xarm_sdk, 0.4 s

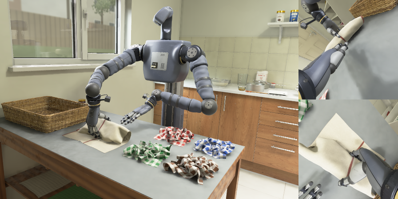R 555 -60 51, -69 1 -73, 73 0 -69, 93, tips 17 -7 124, 20 103 125, 4 99 125, -13 97 121, -28 96 107. L 360 12 34, 15 -6 -99, -92 35 -16, 30, tips 56 -103 74, 27 -143 97, 5 -153 102, -17 -142 101, -40 -122 85. Base. Camera 1383 786 463, -81 -55 -21, -56 82 4
right.set_servo_cartesian([555.3, -60.3, 51.0, -136.7, -0.2, 89.6])
right.set_gripper_position(822)
right.move_thumb(16.5, -6.8, 123.8)
right.move_index(19.8, 103.4, 124.9)
right.move_middle(3.9, 98.5, 125.4)
right.move_ring(-13.1, 97.4, 121.3)
right.move_little(-27.6, 96.0, 106.5)
left.set_servo_cartesian([359.9, 11.7, 34.2, -170.5, -0.1, -110.5])
left.set_gripper_position(264)
left.move_thumb(55.8, -103.5, 74.2)
left.move_index(26.8, -143.1, 96.7)
left.move_middle(4.5, -153.5, 102.0)
left.move_ring(-17.3, -141.9, 101.4)
left.move_little(-39.7, -122.3, 85.3)
base.move(0.0, 0.0, 0.0)

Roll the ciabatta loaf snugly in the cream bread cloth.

right.set_servo_cartesian([553.0, -60.8, 48.8, -135.9, -0.1, 89.6])
right.set_gripper_position(692)
right.move_thumb(15.0, 9.8, 126.8)
right.move_index(20.4, 96.9, 127.1)
right.move_middle(3.7, 90.8, 125.8)
right.move_ring(-12.4, 93.6, 121.8)
right.move_little(-27.6, 95.0, 106.9)
left.set_servo_cartesian([377.2, -44.2, 10.4, -170.0, 0.0, -110.2])
left.set_gripper_position(261)
left.move_thumb(55.9, -103.5, 74.1)
left.move_middle(4.5, -153.0, 102.3)
left.move_ring(-18.0, -145.0, 97.3)
left.move_little(-40.2, -121.6, 86.0)
